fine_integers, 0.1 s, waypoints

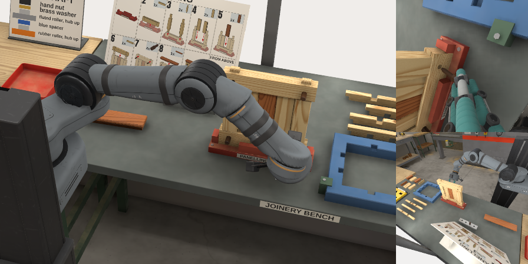R 349 -552 847, 71 0 -71, -35 -87 -35, 16. Base. Camera -828 -593 1914, 74 18 -64, 26 -97 3
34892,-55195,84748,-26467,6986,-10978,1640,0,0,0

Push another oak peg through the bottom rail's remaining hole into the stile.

35115,-55260,84686,-26514,6938,-10994,1454,-5,52,0
